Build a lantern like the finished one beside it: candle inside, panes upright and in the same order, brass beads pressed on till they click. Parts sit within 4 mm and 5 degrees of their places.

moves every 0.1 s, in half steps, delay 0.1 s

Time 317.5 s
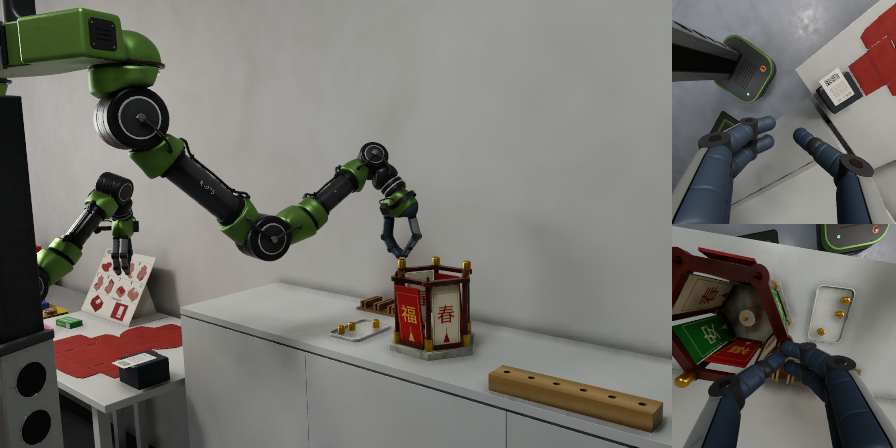C508 R539577632502600499412503548000t500492645i512506646m488506645e457558598 L350591683498600491493509599019t500519645i512482647m488482646e309586617

R501530502
R499534503
R498540501t500501499i500502501m500501501
R498542501i500504502m500503502
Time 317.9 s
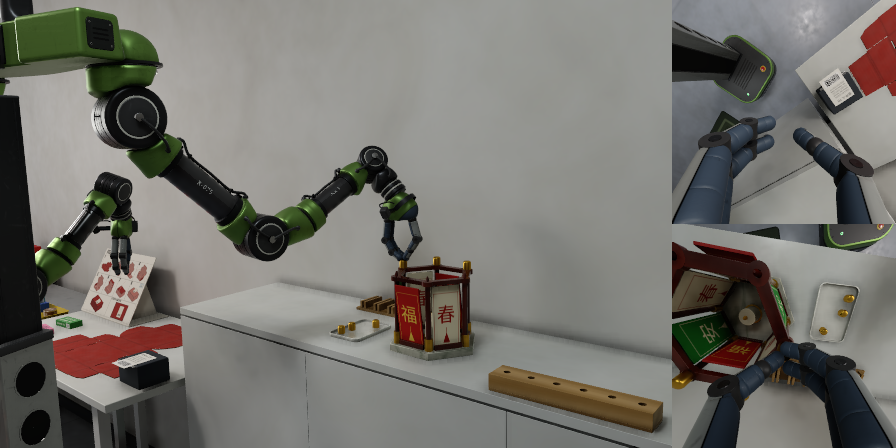C508 R539578633505600499413505548000t500491645i512505644m488505644e457558598 L349591683499600491493509599019t500519645i512482647m488482646e309586617

Rt500503499i500505503m500504503
Ri500507504m500505504
Rt500505500i500508506m500506505
R501540497
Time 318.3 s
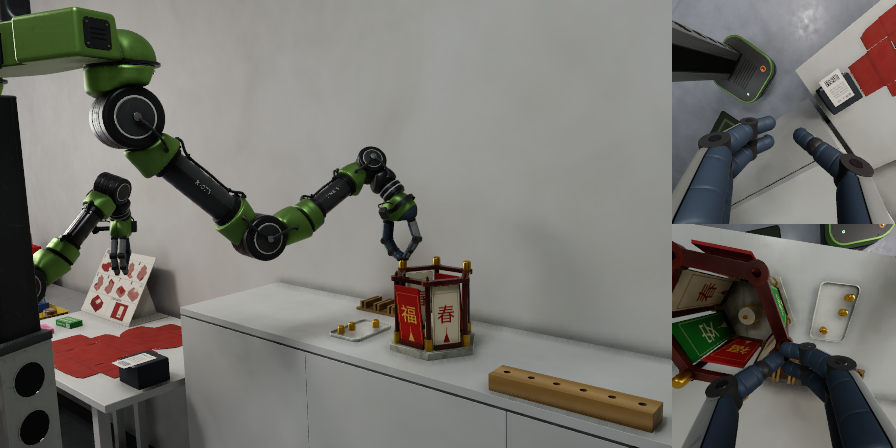C508 R539578633505600499413505548000t500491645i512505644m488505644e457558598 L349591683499600491493509599019t500519645i512482647m488482646e309586617

hold
R500534496
R499520494
R498504492
R499490494t500500499i500502500m500501500
